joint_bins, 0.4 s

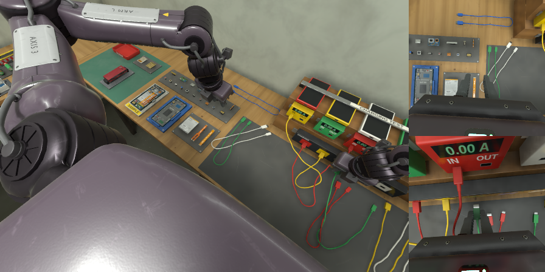R joints 83 40 -106 87 -55 -18 135, 584 -197 871, 34 0 -94, 0 -100 0, 14. L joints 112 70 -114 124 -69 -12 139, 472 272 1013, 36 -2 -93, -5 -100 1, 28. Torso joints 777. Base. Camera 109 44 1472, 40 33 -85, 63 -78 0

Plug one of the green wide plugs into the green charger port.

128 125 129 120 128 131 125 0 128 128 128 128 128 128 128 66 128 128 128 128
